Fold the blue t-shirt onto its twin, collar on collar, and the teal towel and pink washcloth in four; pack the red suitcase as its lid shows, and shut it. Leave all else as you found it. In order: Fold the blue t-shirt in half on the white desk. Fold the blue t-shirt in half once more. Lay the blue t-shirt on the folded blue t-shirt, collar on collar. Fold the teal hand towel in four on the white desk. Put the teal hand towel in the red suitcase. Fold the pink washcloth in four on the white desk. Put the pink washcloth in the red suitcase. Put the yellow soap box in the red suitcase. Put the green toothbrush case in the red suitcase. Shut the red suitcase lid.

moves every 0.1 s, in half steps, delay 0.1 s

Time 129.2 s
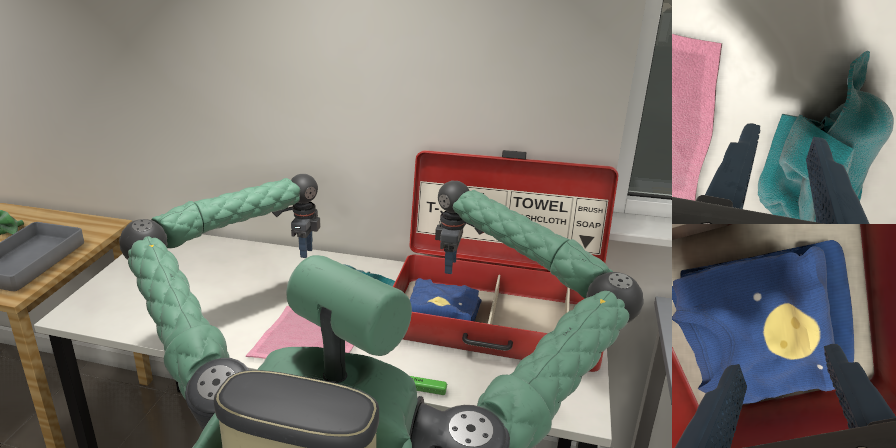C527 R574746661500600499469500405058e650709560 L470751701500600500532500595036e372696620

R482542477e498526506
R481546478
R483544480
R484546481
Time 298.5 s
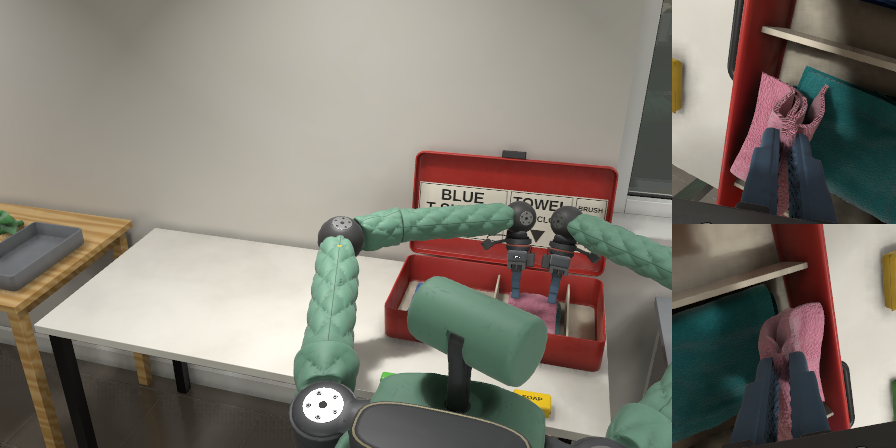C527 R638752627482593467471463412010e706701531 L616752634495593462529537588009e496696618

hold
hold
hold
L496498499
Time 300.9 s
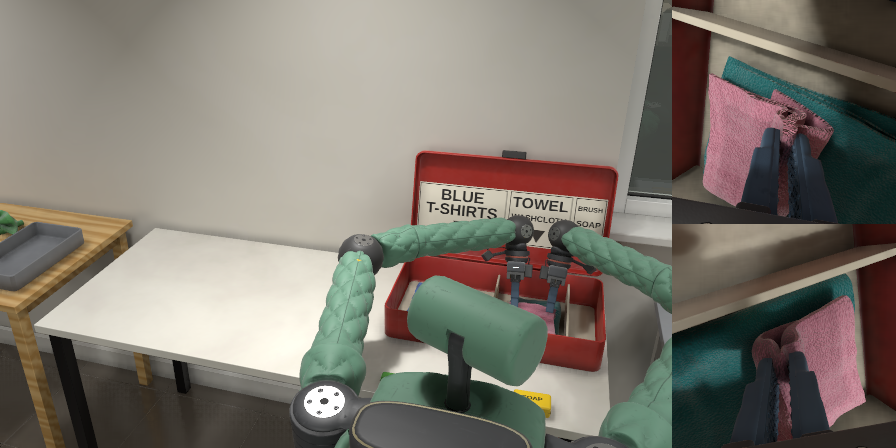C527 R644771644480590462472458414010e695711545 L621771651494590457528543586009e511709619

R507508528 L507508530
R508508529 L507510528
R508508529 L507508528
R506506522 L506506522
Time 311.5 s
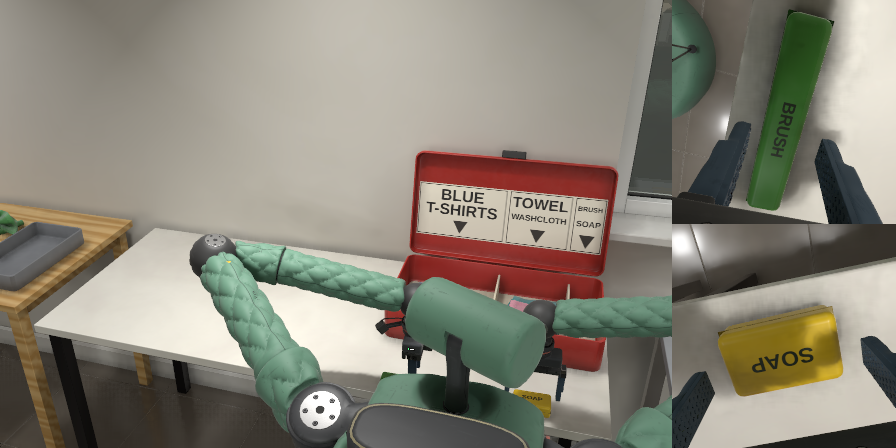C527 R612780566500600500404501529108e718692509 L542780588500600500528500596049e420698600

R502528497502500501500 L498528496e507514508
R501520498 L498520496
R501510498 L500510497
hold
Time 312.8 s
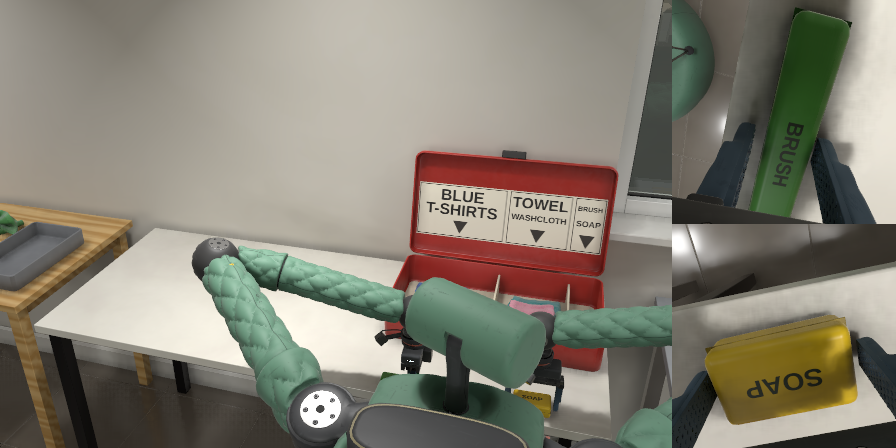C527 R612786566500600500404500529099e719695510 L542786587500600500528500596040e421700601

R500498497500500500497 L498498499500500500497
Re496498505
R500498497500500500497 L500496497500500500497
hold
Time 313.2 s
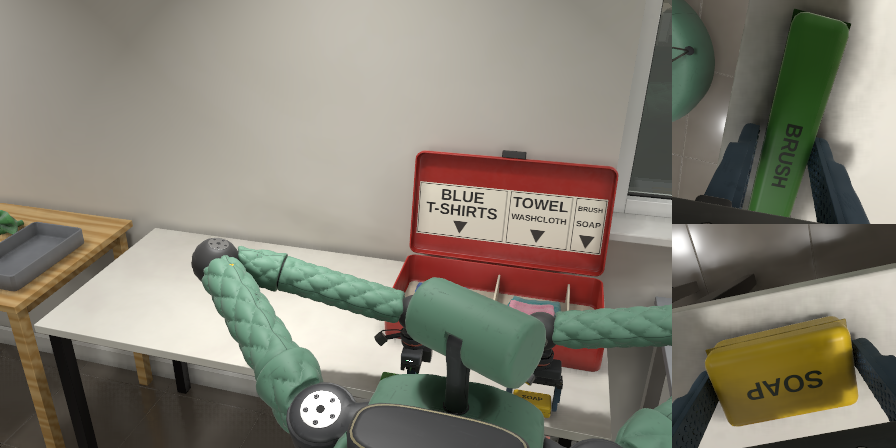C527 R612786566500600500404500529093e719694510 L542786587500600500528500596034e421700601

R500496500500500500497 L501498498500500500497
hold
R500498500500500500497 L500498500500500500497
R500498497
R500498497500500500497 L500498497500500500497
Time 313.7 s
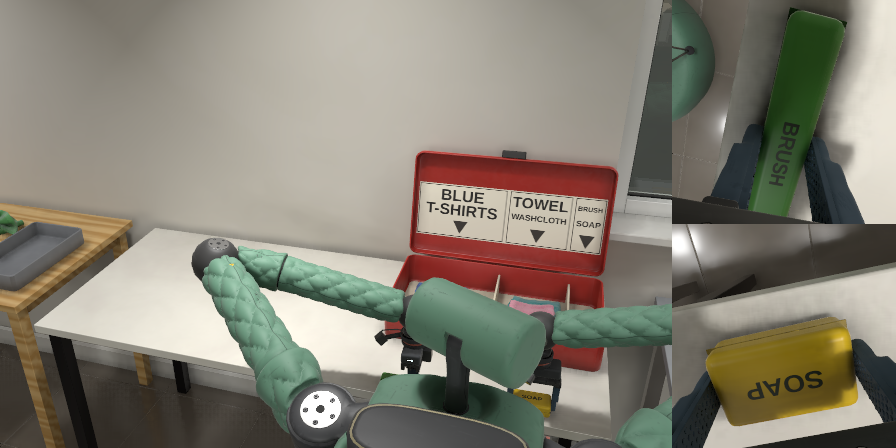C527 R612786566500600500404500529090e719694510 L542786587500600499528500596032e421700601

R500498497500500500497 L500498497501500498497
R501498498500500500497 L500498497501500498497
R501498498500500500497
R501498498500500500497 L501498498500500500497
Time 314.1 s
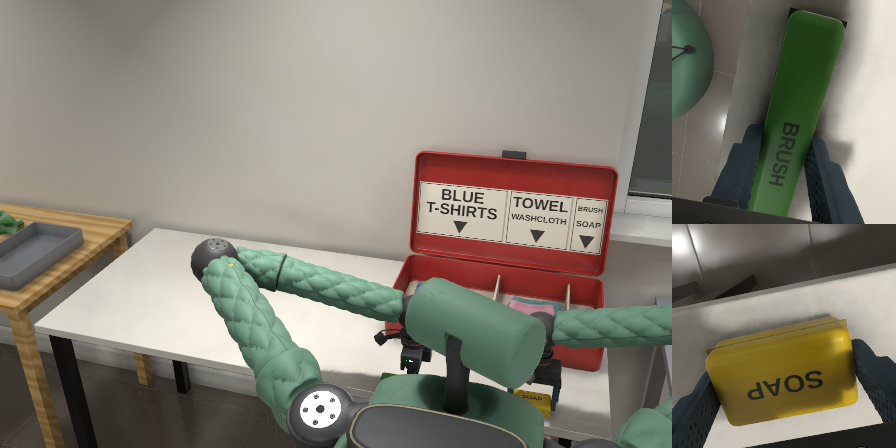C527 R612786566500600500404500529090e719694510 L542786587501600500528500596032e420700601

R498498499500500500497 L501498498500500500497
R498498499500500500497 L501498498500500500497
L500498497500500500497
L500498497502500501497
L500498497502500501497
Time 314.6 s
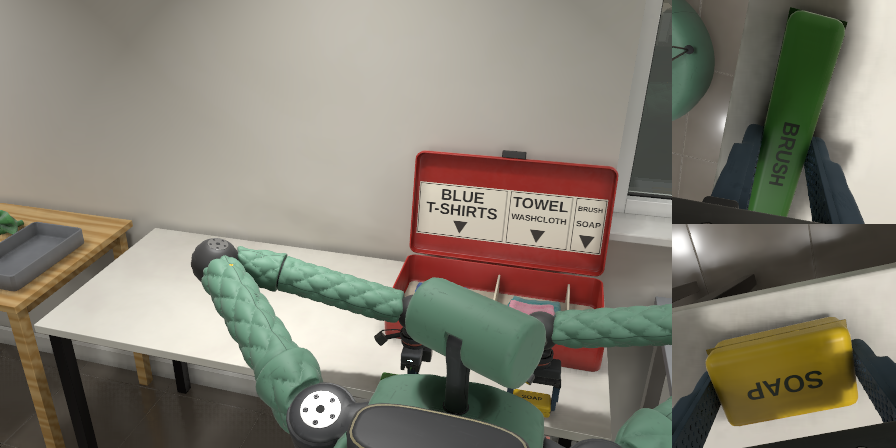C527 R612786566500600500404500529090e719694510 L542786587501600500528500596032e421700601

hold
hold
R503484500500500500497 L500484500
R504466501502498501497 L502466501500498500500
R505444504502494501497 L503444502500496500497
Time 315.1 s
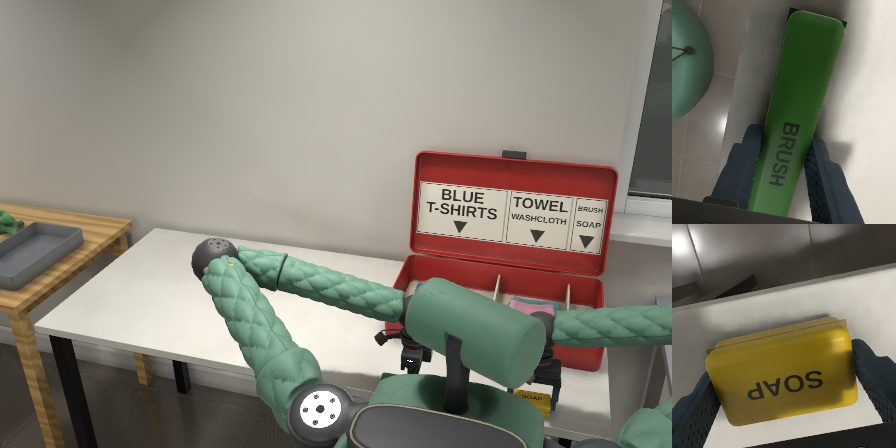C527 R612784566500600500404500528090e719693509 L542785587500600500528500596032e420699600

R506432505500492500497e499472484 L505430504500496500497e502468494
R512428511500492500497 L510426507500496500497e509464494
R518432516500492500497 L514432511500494500497e511470498
R523446520500484500497 L519446514500488500497e518478503
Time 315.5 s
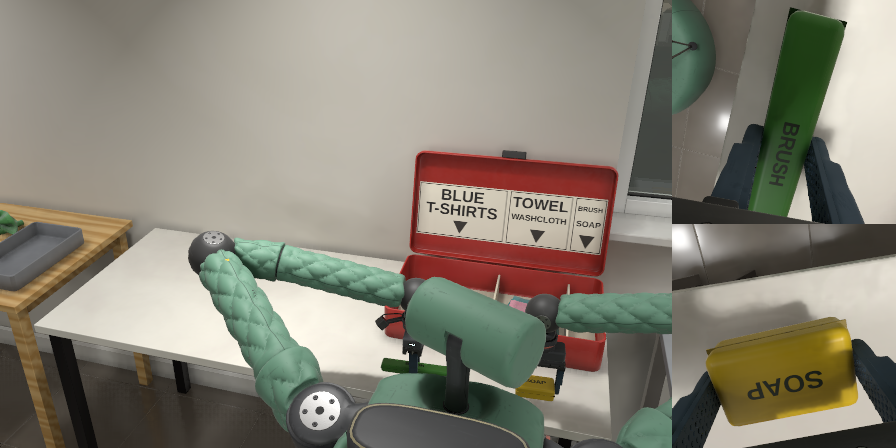C527 R614771568500600500403500523090e720687504 L543771589500600500525500597032e420692598

R523460520500476500497 L519462514500480500497
R526470522500470500497 L521470516500474500497
R526474522500468500500 L520474517500472500497
R530474523501466498500 L522474517500472500500
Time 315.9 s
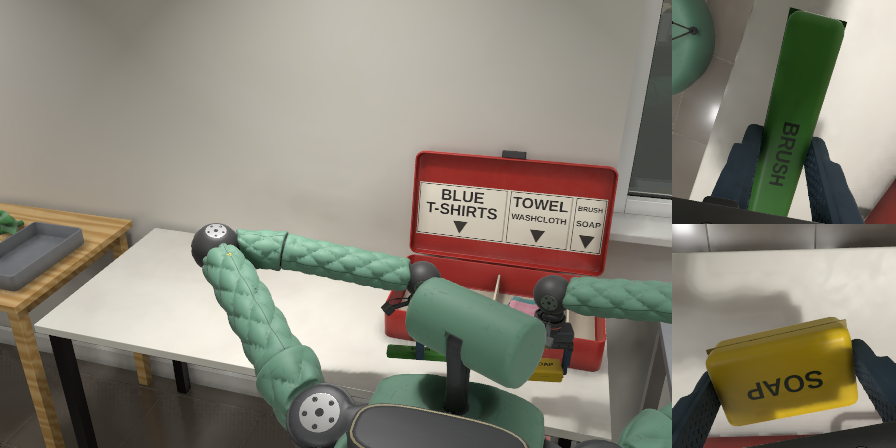C527 R619764573499600500400499506090e721687501 L548764592500600500510500600032e424688599

R530476523503466500500 L522476517500472500497
R532476527500466500500e506508495 L526476519500472500497
R531478528500466500500e500502500 L526478519500474500500
R533476530500466500500 L526476522500472500497e533480510
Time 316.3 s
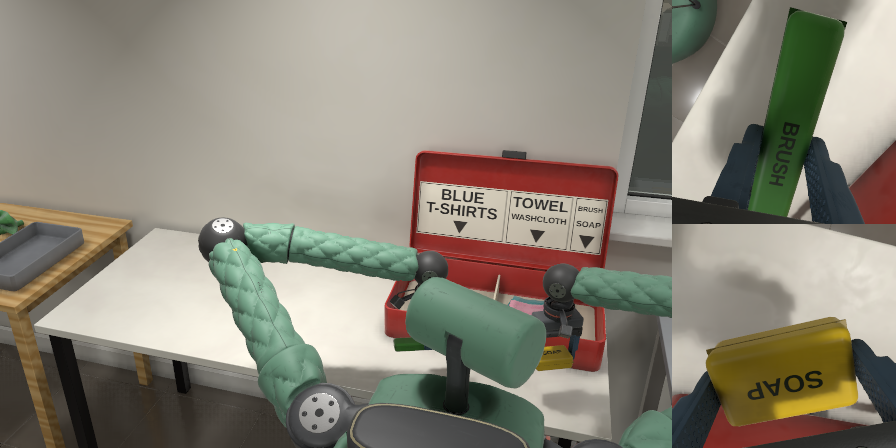C527 R626759578499600500402499482090e722687498 L552759596500600500490500600032e429685601

R534478528501466498500 L524478521500472500497
R534478531501466498500 L526478522502472501500
R534480531500466500500 L526480522503472500500
R533482532500466500500 L528480523501472498500
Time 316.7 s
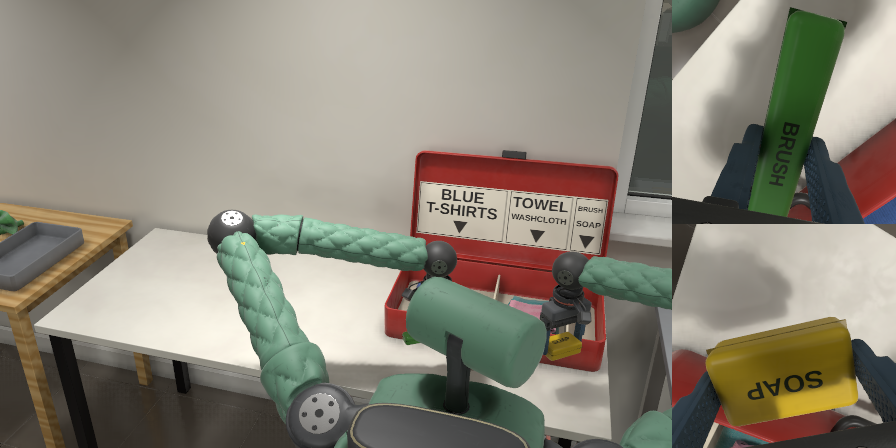C527 R633755585500600500409500458090e723689497 L558755601499600500470500595032e434681602

R533486532500466500500 L528482526500472500500
R531488536502468501500 L530484527500470500500
R534490538503472500500e496506515 L531486528500468500500e539488512
R534492541501472498500 L531488528501466498500e540488510
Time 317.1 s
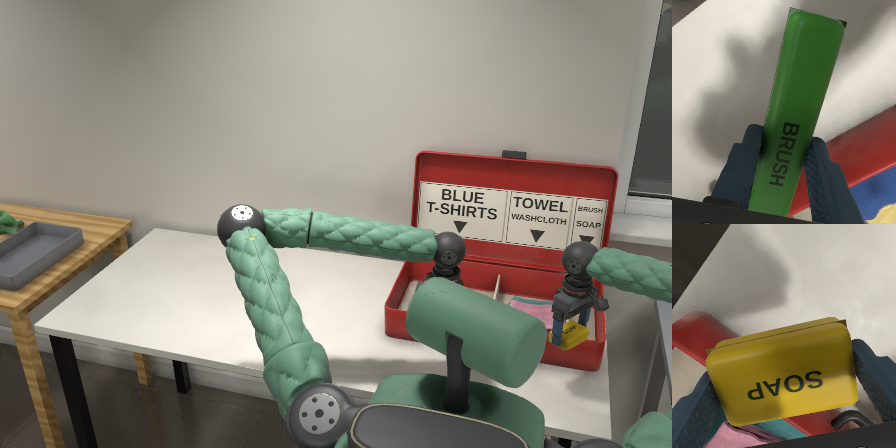C527 R640753592499600500422499438090e724691497 L564752607500600500451500587032e440678604

R532494541501474498500 L532490531501466498500e542490511
R530498543500474500500 L532494534501468498500
R532498544500474500500 L534494535500466500500
R532502544500474500500 L533496532500466500500
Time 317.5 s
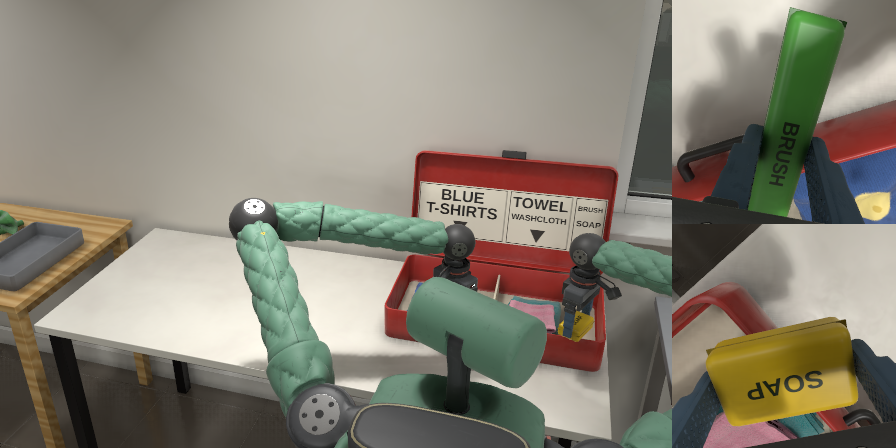C527 R648753601499600499435499424090e723692500 L571751614500600500431500573032e448675605

R532500544501474498500e490508527 L533494532500466500500
R530502543501474498500 L533494532501466498500
R530500543501474498500 L532494534501466498500e547494510
R529502544500474500500 L532496534501468498500
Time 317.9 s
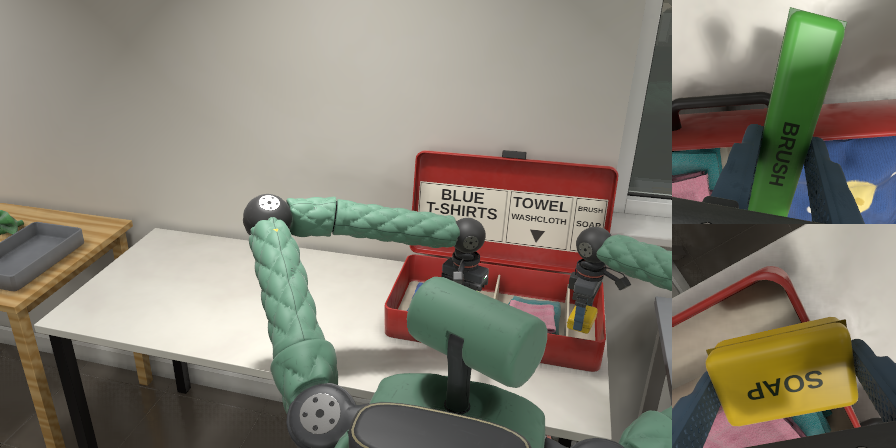C527 R655754611500600499451499413090e722694504 L579751621500600500415500553032e456674607

R530500543502476501500 L533494532500468500500
R524502535503480500497 L525496526500474500500
R518500526501484498497 L518496519500480500500
R506496512501490498497 L507496508501490498497
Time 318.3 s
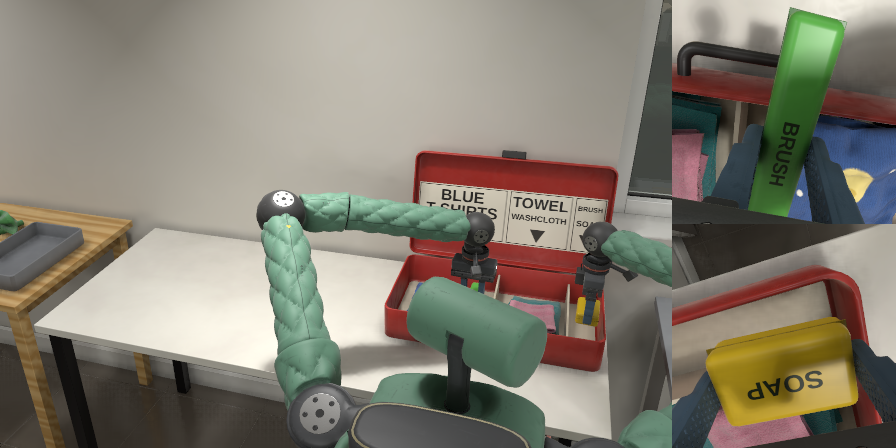C527 R661755619499600500466500406090e720696508 L585750628500600500406500535032e462672608

R500494503500498500497 L500496503501496498497
R497494498500500500497 L496496499501500498497
R498496499500500500497 L498496499500500500497
R498496499501500498497 L498498499500500500497
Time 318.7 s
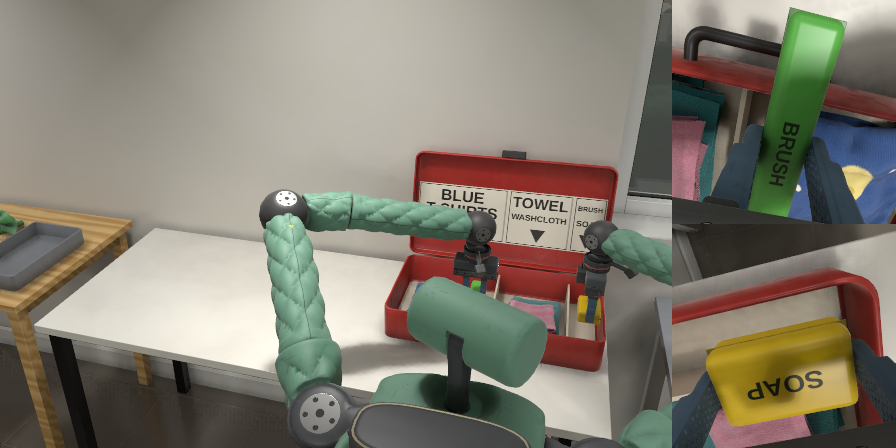C527 R661755620499600500468499405090e720696508 L586750628501600500405501532032e463672608

R498496499500500500497 L498498499500500500497
R497496498500500500497 L497496498500500500497
R496496499500500500497e493500512 L497496498500500500497
R498496499500500500497 L497496498500500500497
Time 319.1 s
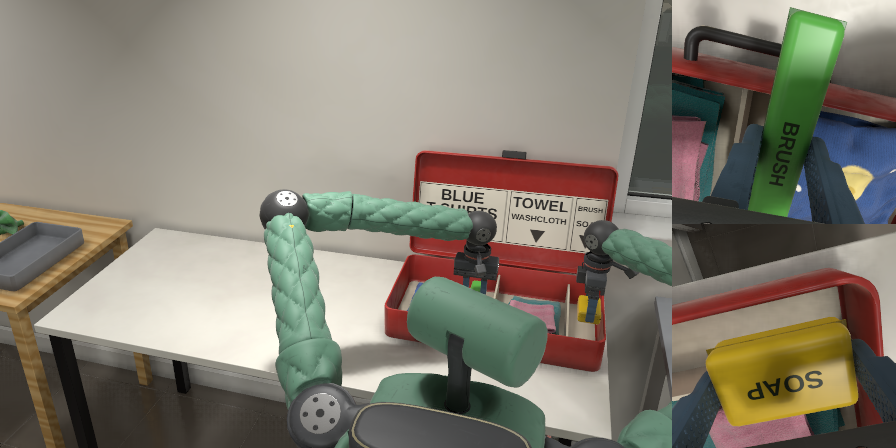C527 R662755620499600500468499405090e720696508 L586750628500600500405500532032e463672608

R498494499500500500497 L498498499500500500497
L498496499500500500497
L498498499500500500497
R498496499500500500497 L496498499500500500497
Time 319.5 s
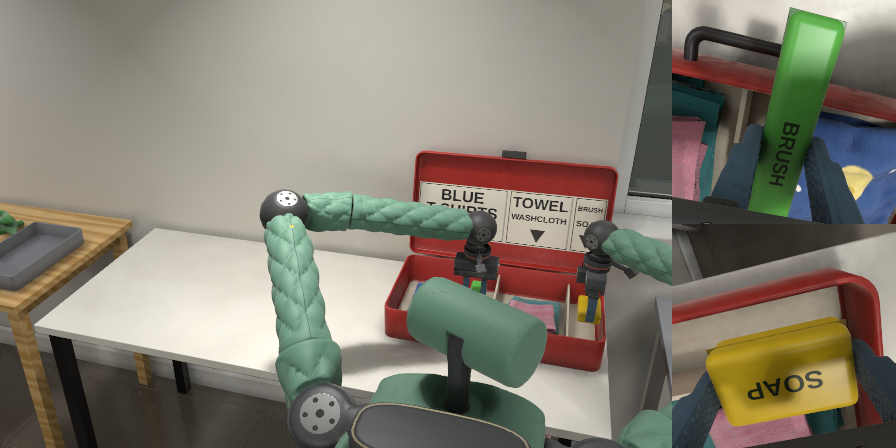C527 R662755620499600500468499405090e720695508 L586750628500600500405500532032e463673608

R498496499500500500497 L496498499500500500497
L496498499500500500497
L497496498500500500497
L497496498500500500497
R496496499501500498497 L498496499501500498497
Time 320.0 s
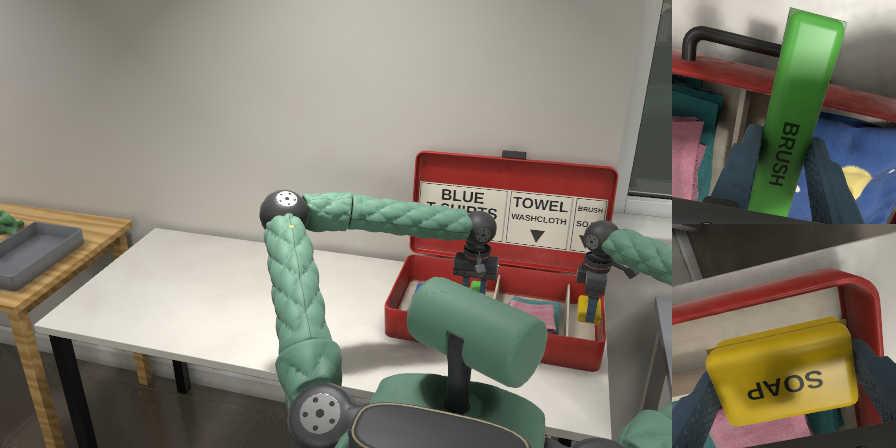C527 R662755620499600500468499405090e720696508 L586750628500600500405500532032e463673608

R496500499501500498497 L498498499501500498497
R496506499500500500497 L498498499500500500497
R496514499500500500497 L497498498500500500497
R496524499
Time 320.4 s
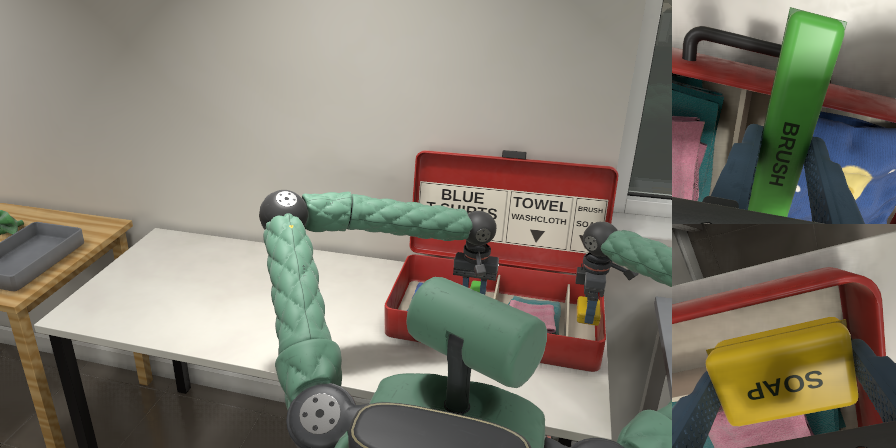C527 R661757620499600500468500405090e720696508 L586750628500600500405500532032e463673608

R494528501
R494530501501500498497 L497496500500500500497
R494532501501500498497e494514518 L497496500500500500497
R497530500501500498497
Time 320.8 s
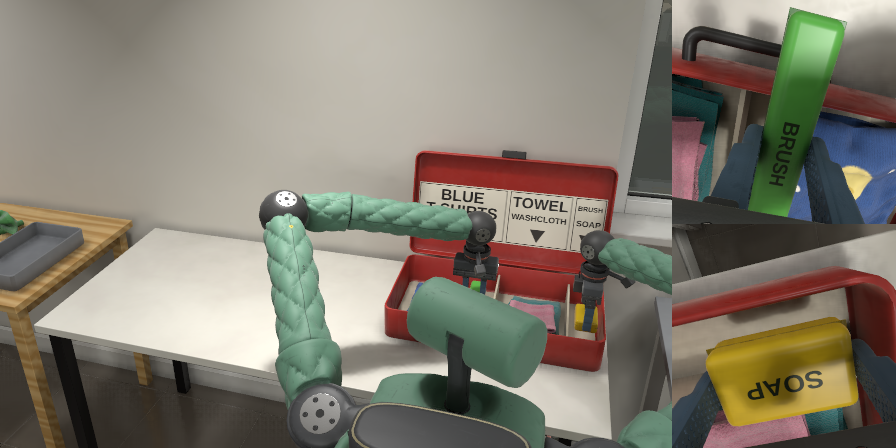C527 R661764621500600500469500405090e720699509 L586750629500600500405500532032e462673608

R497528500500502500497 L497496498500500500497
R498530499500502500497 L497496498500500500497
R498532499500500500497 L498496499
R498532499 L498498499500500500497
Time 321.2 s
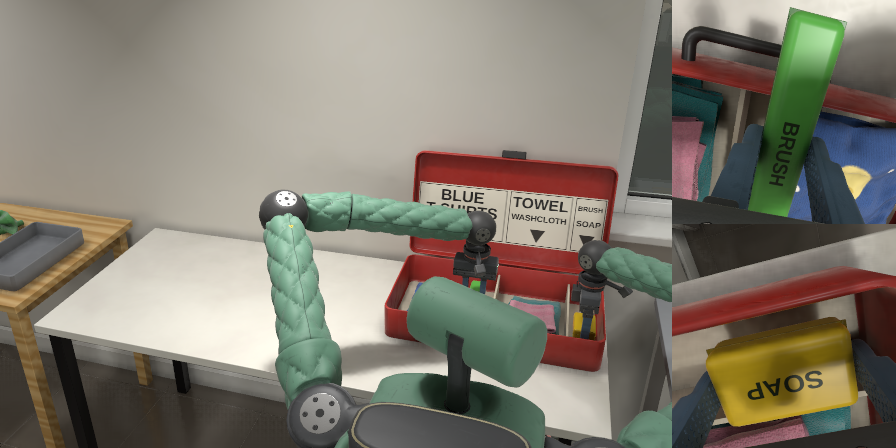C527 R661772621500600500468500405090e721702510 L586750629500600500405500532032e462673608

R497530498 L498498499500500500497
R497530498e495512514 L498498499500500500497
R497526498e494512515 L498496499500500500497
R498520499 L497496498500500500497e510502503
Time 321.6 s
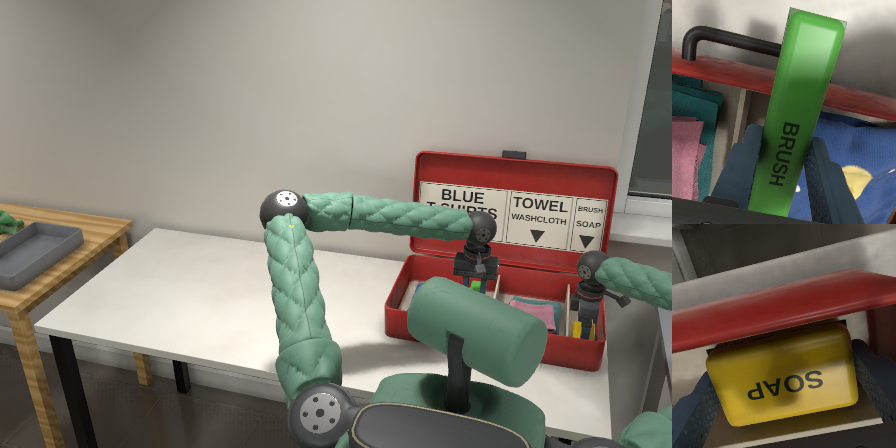C527 R661778621500600500468500405090e721704510 L586750629500600500405500532032e463673608

R498512499
L497496498501500498497
L498498499500500500497
L498498499500500500497
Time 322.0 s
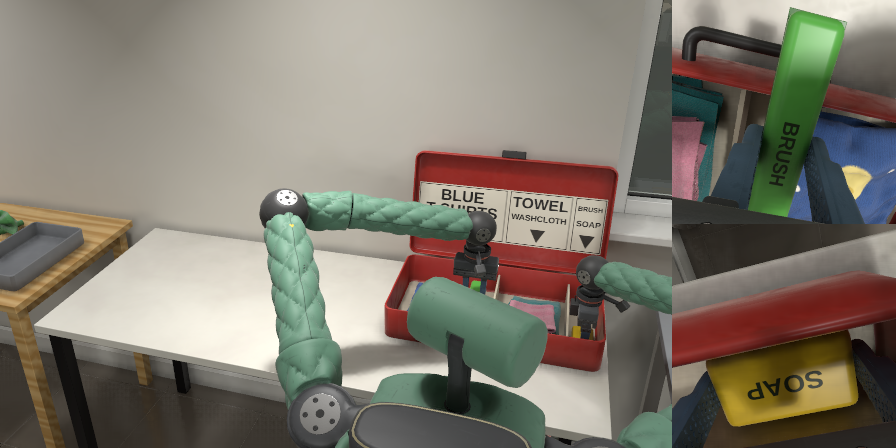C527 R661780621500600500468500405090e721705511 L586750628500600500405500532032e463672608

hold
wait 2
R498498499 L497496498500500500497
R498500499 L497496498500500500497
R498504499
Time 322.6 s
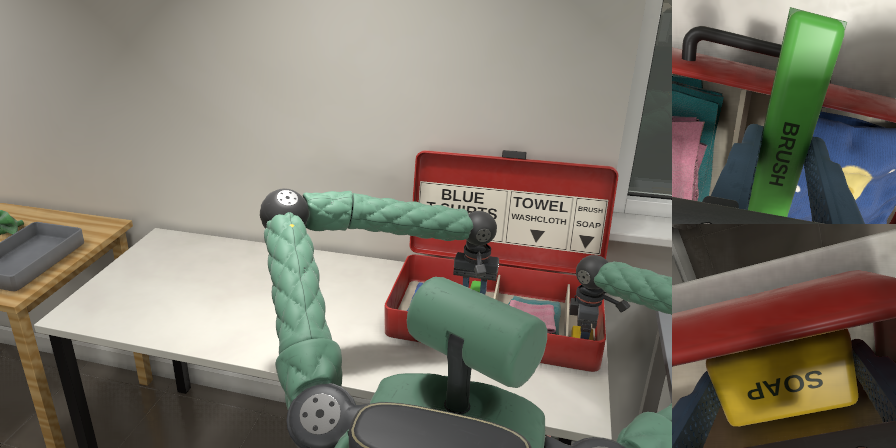C527 R661781621500600500468500405090e721705511 L586750628500600500405500532032e463672608

R497504498 L497496500500500500497
R497504498 L497496500500500500497
R498502499 L498498499501500498497
R498502499 L497498498501500498497
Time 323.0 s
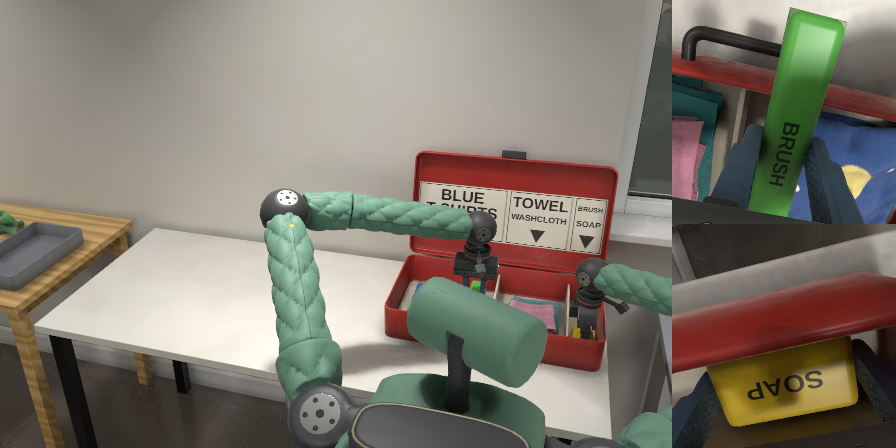C527 R661782621500600500468500405090e721706511 L586750629500600500405500532032e463672608

R497502500 L497498498500500500497
R496504499 L498496499500500500497
R498504499
R498504499
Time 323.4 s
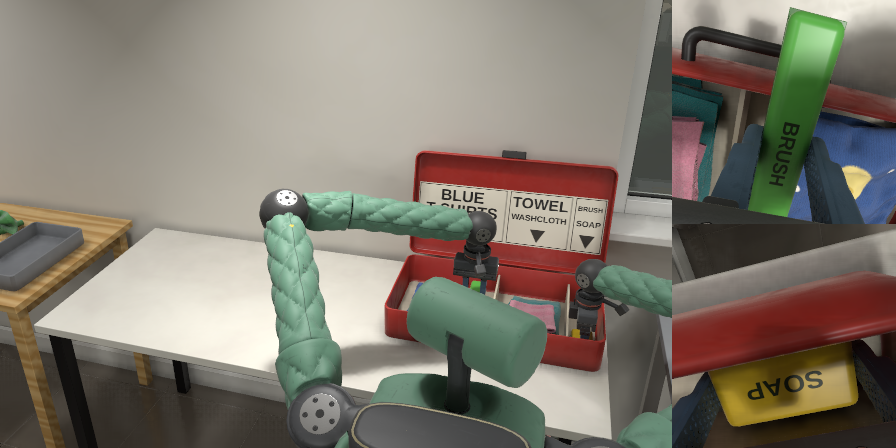C527 R661784621500600500468500405090e721707511 L586750628500600500405500532032e463672608

R498502499 L497496498500500500497
R497502498 L497496498500500500497
R498496499
L498498499500500500497
L498498499500500500497
